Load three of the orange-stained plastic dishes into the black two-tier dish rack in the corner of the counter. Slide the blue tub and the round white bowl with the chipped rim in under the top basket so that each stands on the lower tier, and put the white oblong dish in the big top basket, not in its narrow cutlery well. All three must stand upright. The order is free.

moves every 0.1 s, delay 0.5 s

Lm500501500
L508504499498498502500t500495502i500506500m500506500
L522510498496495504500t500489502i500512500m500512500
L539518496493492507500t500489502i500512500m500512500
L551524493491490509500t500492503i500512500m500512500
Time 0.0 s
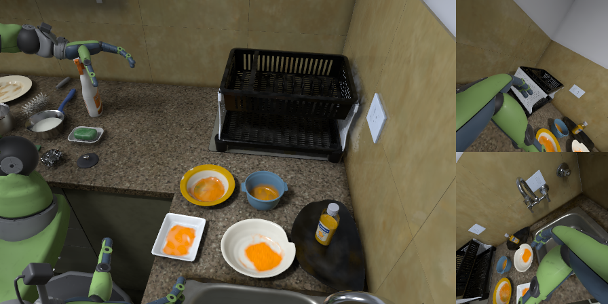C543 R465632323515545588586538466118t515472641i523610644m506610644e344571267 L413631476573547450442505419118t515527641i523390644m506390644e290586420

L557527490491488510500t500490500i500512500m500512500
L559529488492487510500i500512500m500512500
L559529485494487510500t500495498i500512500m500512500
L559530483496488509500t500495500i500512500m500512500
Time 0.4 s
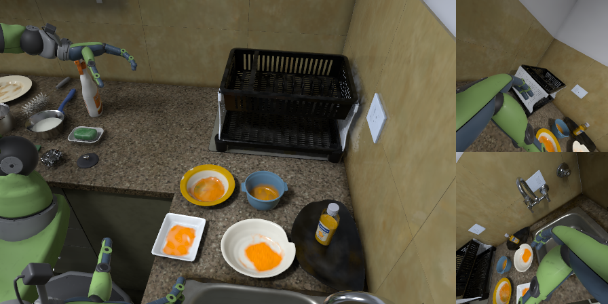C543 R465632323515545588586538466118t515472641i523610644m506610644e344571267 L417633476573547451444501417105t515520643i523399644m506399644e292584421

L558529480498488509500t500493499i500512500m500512500
L557529477500488508500t500491499i500512500m500512500
L556528474502489507500t500493500i500512500m500512500
L555528471503489506500t500491501i500505500m500505500
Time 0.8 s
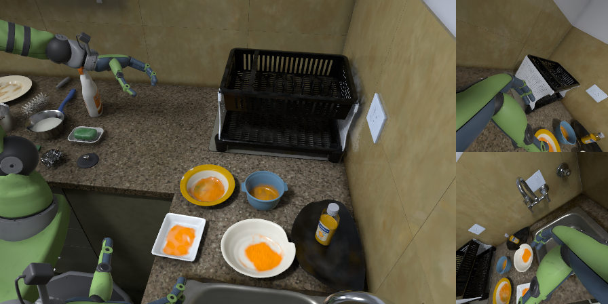C543 R466633323515545588586538466118t515472641i523610644m506610644e344571267 L436643473574551456456486411079t515508644i523414644m506414644e306577429

R499499500 L554527469504490505500t500488502i500504500m500504500
L553527467506490504500t500488501
L552527465508490502500t500488501
L551527462509491501500t500493501i499506498m500504499
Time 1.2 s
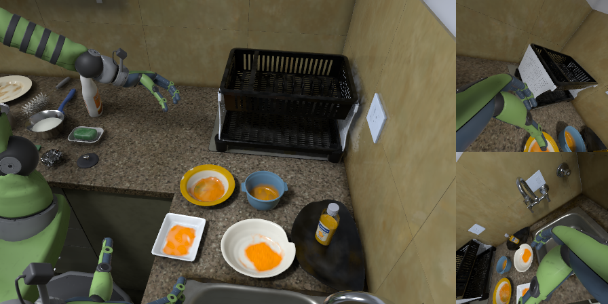C543 R466633323515545588586538466118t515472641i523610644m506610644e344571267 L459655466573559466473480406055t515501645i523431644m506431644e330571444

L549527460510491499500t500499500i500501500m500501500
L548527458511492498500t500496500i500502499m500501499
L546526456512493496500t500485500i499506498m500503498
L544526453513494495500t500499500i500498501m500499501
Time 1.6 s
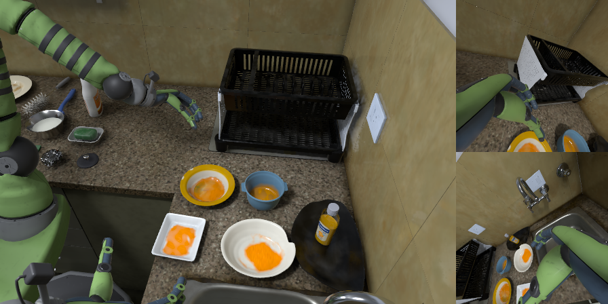C543 R466633323515545588586538466118t515472641i523610644m506610644e344571267 L478665456573565479485484402037t515487646i523435644m506435644e356571452

L541525451514495493500m500498501
L539525449515496491500
L537525447515498488500
L535525445515499486500
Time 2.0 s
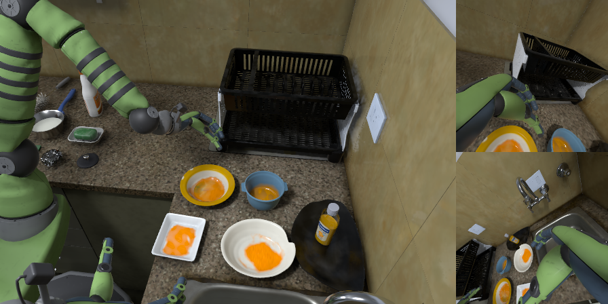C543 R466633323515545588586538466118t515472641i523610644m506610644e344571267 L496675444575566494495497400026t515480647i523439642m506437643e387578452

L530523449514500486500
L524519457512501487500
L515513471509501491500
L507506485
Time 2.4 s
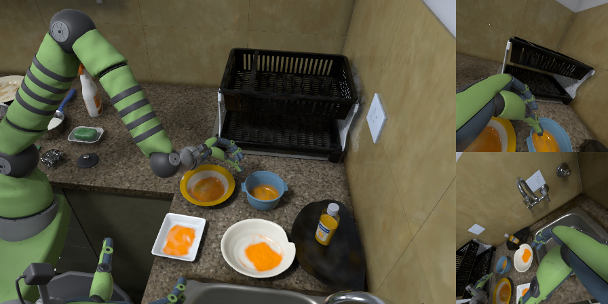C543 R466633323515545588586538466118t515472641i523610644m506610644e344571267 L509682430579560507500512401032t515483647i523436644m506436644e408587444

L502501495
L500499500500500499500
hold
L499500500i500501500
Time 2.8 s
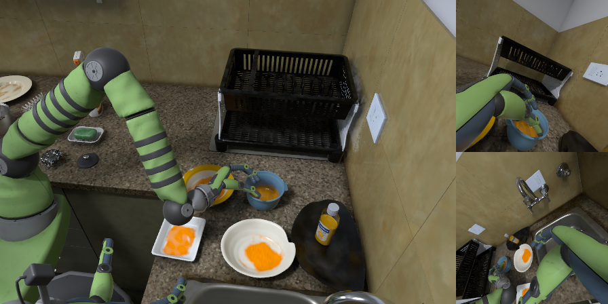C543 R466633323515545588586538466118t515472641i523610644m506610644e344571267 L521690413588545517503529404032t515483647i523436644m506436644e430605426

L500507501
L500518503t500490501i500507498m500503499
L501528505t500497500i500503500m500503500
L502532506t500494500i500505498m500502499
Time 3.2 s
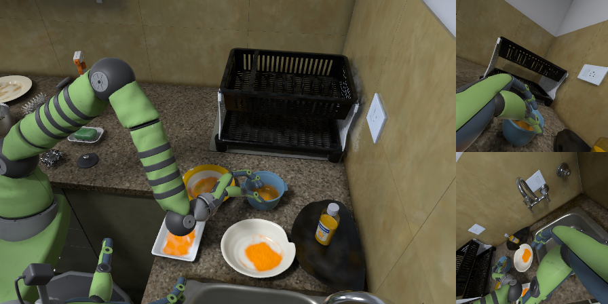C543 R466633323515545588586538466118t515472641i523610644m506610644e344571267 L521690411589543517504531405032t515483647i523436644m506436644e432606424

L501530506t501482499i499511496m500506498
L501524504t500497500i500502500m500501500
L500515502t499506499i500495502m500500501
L499507501m500498502
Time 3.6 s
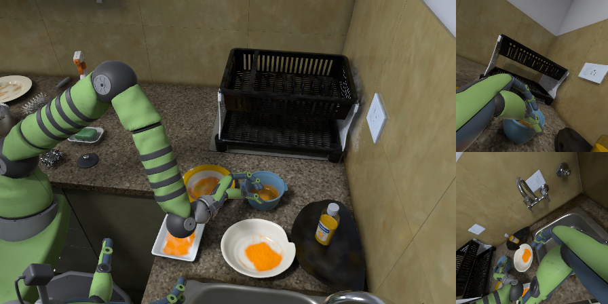C543 R466633323515545588586538466118t515472641i523610644m506610644e344571267 L522695412589543517504531405023t515477647i523441643m506438643e434609423

L499502501
Lt500502500
hold
hold
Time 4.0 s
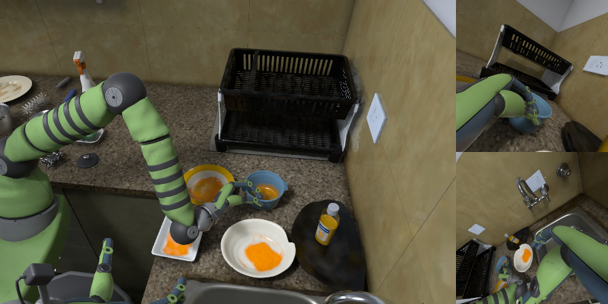C543 R466633323515545588586538466118t515472641i523610644m506610644e344571267 L522704413589543517504531405011t516470647i523445642m506441642e437614422

hold
hold
L498498501
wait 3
Lt500499500m500501500
L500499500t500495500i500504500m500505500
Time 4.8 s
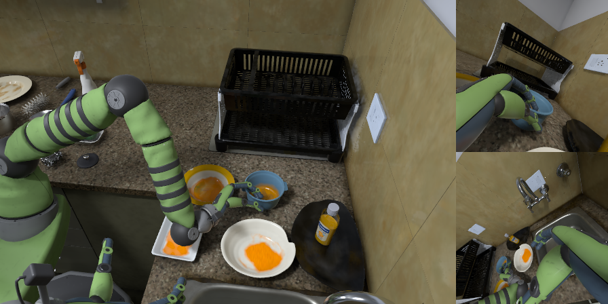C543 R466633323515545588586538466118t515472641i523610644m506610644e344571267 L523705413589543517504531405024t515478647i523439644m506439644e438616422

Lm500505500
L500500501t500495500i500505500m500505500
Lt500495500i500505500m500505500
Lm500505500
L499499501t500496500i500505500m500506500
L499499501t500496499i500505500m500506499
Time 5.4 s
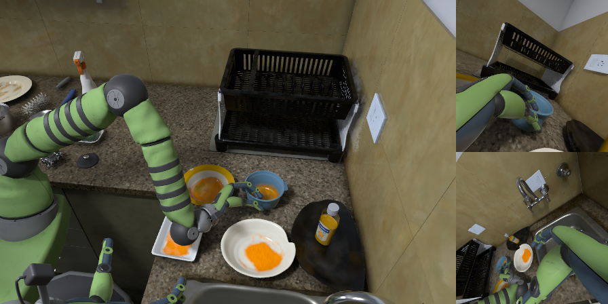C543 R466633323515545588586538466118t515472641i523610644m506610644e344571267 L522705414589543517504531405019t515476647i523441644m506442644e438616422

L499500502i500505500m500506499
Lt500502500i500505500m500500499
L499500501t500497500i500502499m500502499
Lt501490500i499505497m500504498
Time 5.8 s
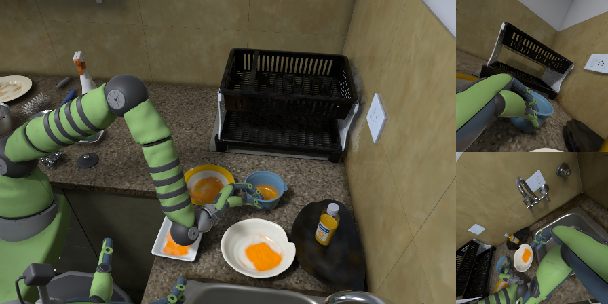C543 R466633323515545588586538466118t515472641i523610644m506610644e344571267 L523705414589543517504531405008t515471647i523447644m506448644e438616422

Lt501481498i498507495m500506497
Lt501480498i498509495m500507496
Li498510495m499508496
Lt502483498
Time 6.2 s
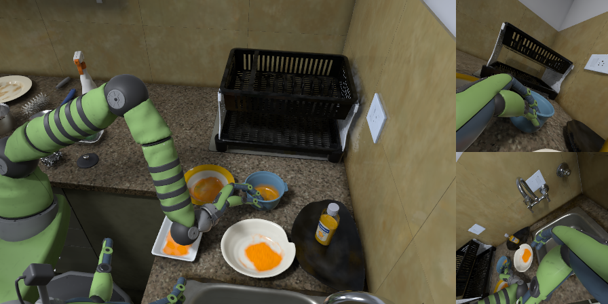C543 R466633323515545588586538466118t515472641i523610644m506610644e344571267 L522705414589543517504531405003t515470646i523452644m506451644e438616422

L499496500
L499485500501500499500
L499471501503500498500
L499456502505499498500
L498450505506496498500
L498454511506489498500
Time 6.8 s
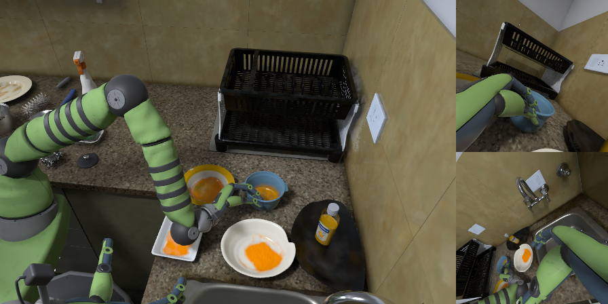C543 R466633323515545588586538466118t515472641i523610644m506610644e344571267 L522705414589543517504531405000t514466646i523452643m506451644e438616422

L499465518505483499500
L500478522503480499500
L501488523502478500500
L501495524501478500500
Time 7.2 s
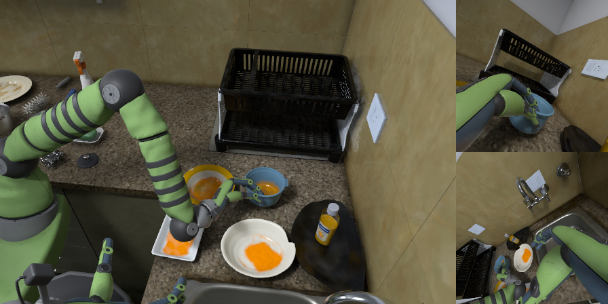C543 R466633323515545588586538466118t515472641i523610644m506610644e344571267 L522695415589541519505534406000t514467646i523452643m506452644e434609423

L501499524500478500500
L501501524500478500500e511517486
L501502524500478500500e510517480
L501501523500478500500e509517476
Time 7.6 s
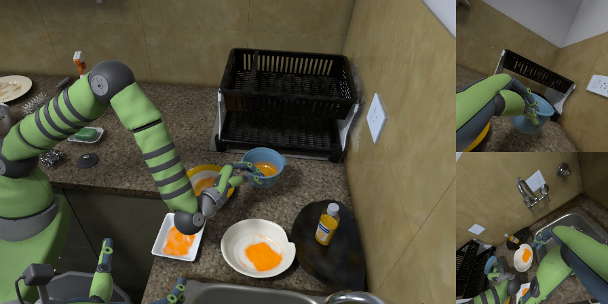C543 R466633323515545588586538466118t515472641i523610644m506610644e344571267 L522684420585539535519539410000t514467646i523452643m506452644e432607422

L501501523500478500500e509519478
L501501522500480500500e509519480
L501501518500483500500e508518482
L500500512500489500500e505512488
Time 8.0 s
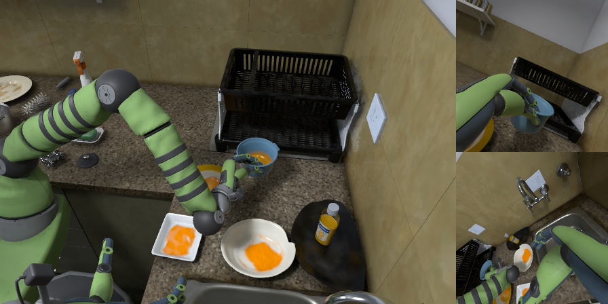C543 R466633323515545588586538466118t515472641i523610644m506610644e344571267 L522684431571539559545539420000t514467646i523452643m506452644e436613417

hold
hold
hold
hold
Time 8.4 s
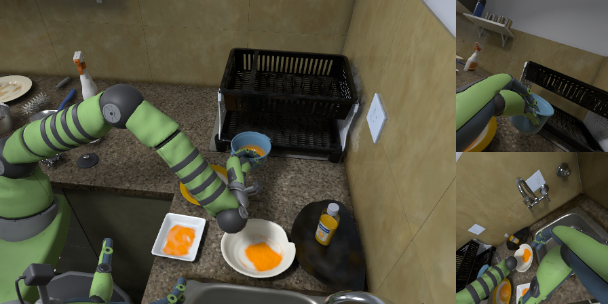C543 R466633323515545588586538466118t515472641i523610644m506610644e344571267 L521684439556539573562539432000t514467646i523452643m506452644e439617412

L501500515e499499498
L504500530e499498503
L505500543e500498511
L506500548e502499518
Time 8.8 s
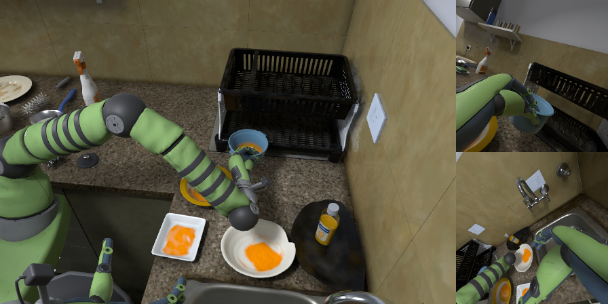C543 R466633323515545588586538466118t515472641i523610644m506610644e344571267 L521684442549539578568539438000t514467646i523452643m506452644e440620409

L506501550
L506501549
L505501549501500500500
L506500549
L505501549
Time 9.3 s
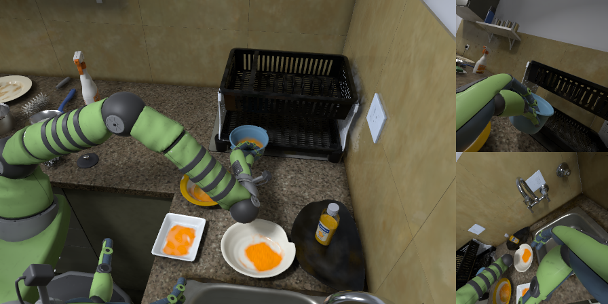C543 R466633323515545588586538466118t515472641i523610644m506610644e344571267 L522685449549539578568539438000t514467646i523452643m506452644e439619410

L505502547
L504507540
L504512533499500499500
L503516527
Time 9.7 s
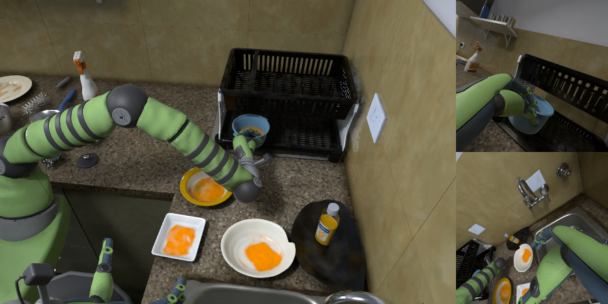C543 R466633323515545588586538466118t515472641i523610644m506610644e344571267 L524685466549539578568539438000t514467646i523452643m506452644e440619417

L503517524
L502517522499500499500
L502517519498501499500
L501515516497501498500
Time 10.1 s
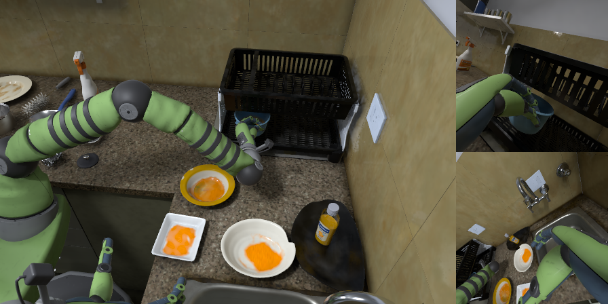C543 R466633323515545588586538466118t515472641i523610644m506610644e344571267 L526686483549538578568540438000t514467646i523452643m506452644e441621425

L500513513496501498500t503482498m500507497
L500507508497500498500
L499503504
hold
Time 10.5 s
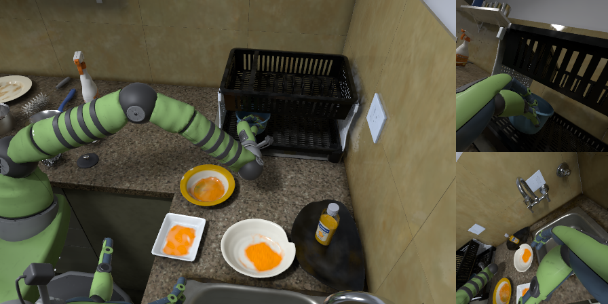C543 R466633323515545588586538466118t515472641i523610644m506610644e344571267 L527693491549539578568538438000t514467646i523452643m506452644e442626429

hold
L499499500
hold
Lt501491500i498505498m500504498
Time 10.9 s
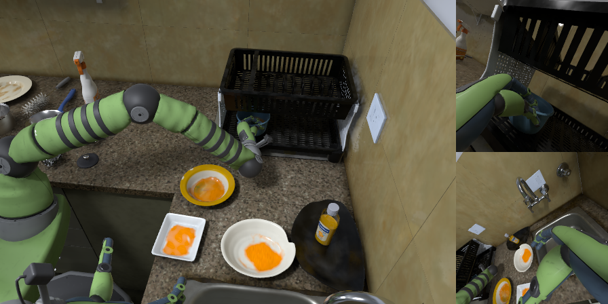C543 R466633323515545588586538466118t515472641i523610644m506610644e344571267 L528698496550541576569535436000t515466646i523452643m506452644e443628432

Lt499500500i500501500m500501500
Lt500501500i500499500m500499500
Lt500501500i500498500m500498500
Lt500502500i500498499m500498499
Lt500503500i500498499m500497499
Lt500509501i500492500m500491500
Lm500493500
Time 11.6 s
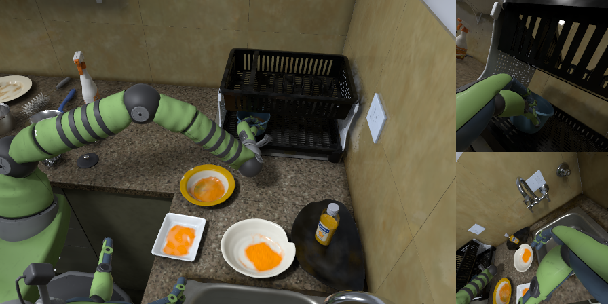C543 R466633323515545588586538466118t515472641i523610644m506610644e344571267 L528698496550541576569534436001t515467646i523451644m506451644e443628432

Lt500505500i500495501
hold
hold
hold
hold
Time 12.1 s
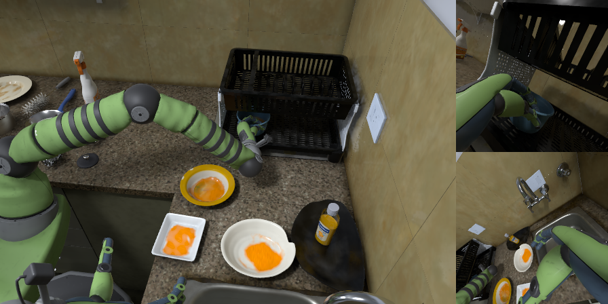C543 R466633323515545588586538466118t515472641i523610644m506610644e344571267 L528698496550541576569534436010t515471646i523447643m506446644e443628432

L497492497503500498500t500503500i500498500m500498500
L495486495506500496500
L493480491509500494500m500498500
L492479488510500493500
L493482475
L494487461
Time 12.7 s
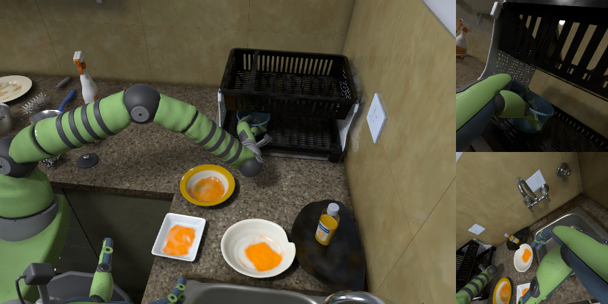C543 R466633323515545588586538466118t515472641i523610644m506610644e344571267 L528698496550541576569534436019t515476646i523442644m506441644e443628432

L494490449501500500500
L493489444500501502500
L491482443501503505500
L489473445502506509500
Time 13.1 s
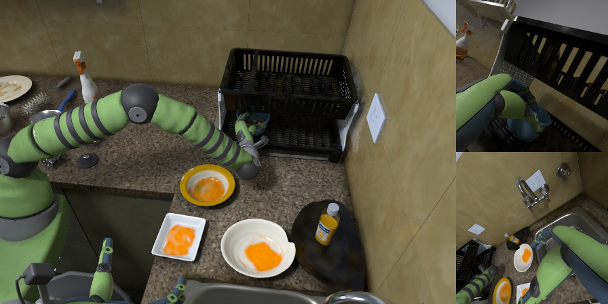C543 R466633323515545588586538466118t515472641i523610644m506610644e344571267 L526691493553530580571536440024t515479647i523440644m506439644e443627429

L486465447504510513500
L484460449505513516500
L483460450505514518500
L482461451506514518500
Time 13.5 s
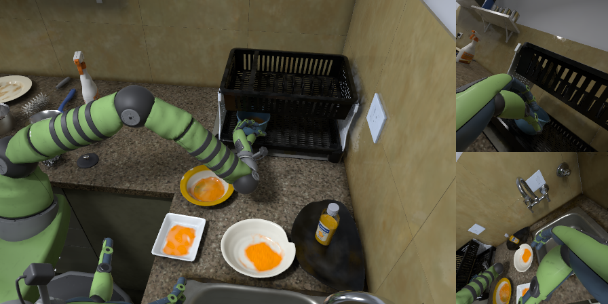C543 R466633323515545588586538466118t515472641i523610644m506610644e344571267 L525687476553529580571537439024t515479647i523440644m506439644e442623422

L482465452507514518500
L481469453507514517500
L481474454508515517500
L481479454508515517500
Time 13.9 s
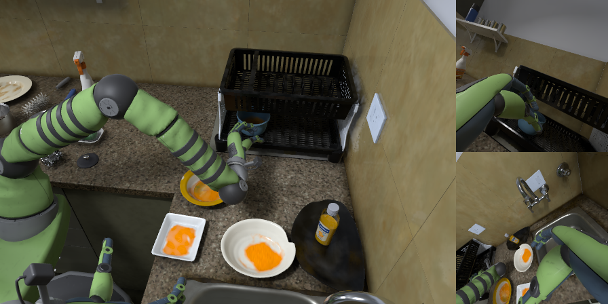C543 R466633323515545588586538466118t515472641i523610644m506610644e344571267 L521676458558534574556550434024t515479647i523440644m506439644e435611415

L481484455509514517500
L482489455509514516500
L482496456509514516500
L482502456509515516500
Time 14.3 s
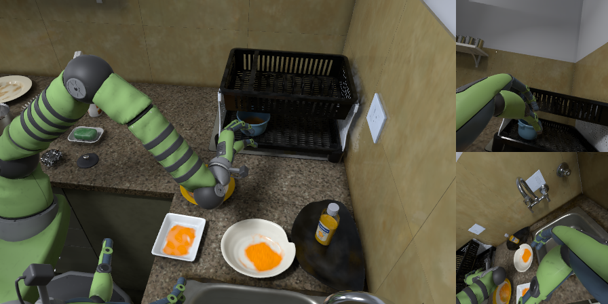C543 R466633323515545588586538466118t515472641i523610644m506610644e344571267 L515665440562542567532564430024t515479647i523440644m506439644e425598411

L482507456510515516500
L483512456511515515500
L483519456511514515500
L483525456511514515500
